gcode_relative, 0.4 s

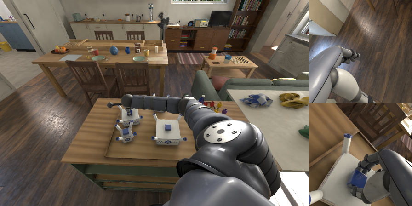R 628 -341 92, 0 0 -100, 83 -55 0, 30, tips 16 24 124, 23 69 126, 6 68 125, -10 40 62, -21 40 56. L 535 295 454, 0 0 -100, -100 0 0, 96, tips 15 12 123, 21 -106 124, 4 -106 125, -13 -107 122, -28 -104 102. Base. Head -46 43. Camera 109 -60 707, 51 -52 -68, -72 -70 0

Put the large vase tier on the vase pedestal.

T1 G91 G1 X-20.0 Y-25.9 Z69.6 A0.0 B0.3 C-2.5 S14.7
T1 M100 (ring) 0.2 0.9 -4.0
T1 M100 (little) -0.7 0.8 -3.5
